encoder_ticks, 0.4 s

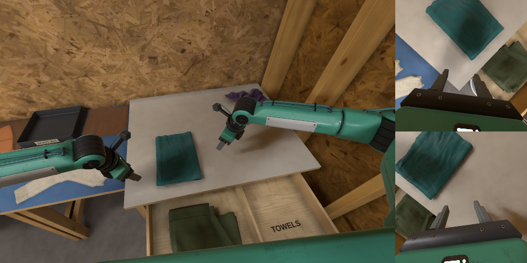R joints 72 45 -91 106 70 -65 8, 578 -160 277, 17 21 -96, 83 -56 2, 62. L joints 71 59 -96 126 61 -61 23, 470 200 279, 20 -24 -95, -76 -65 0, 62. Torso joints 788. Base. Head -6 49. Camera 133 -8 867, 65 -7 -75, -10 -99 0
2869,2557,1010,3251,2846,1309,2137,62,2858,2715,950,3477,2745,1357,2308,62,788,0,0,2048,1982,2603

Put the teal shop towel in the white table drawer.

2873,2470,995,3173,2883,1291,1977,62,2870,2633,947,3362,2828,1371,2123,62,788,0,0,2048,1982,2603
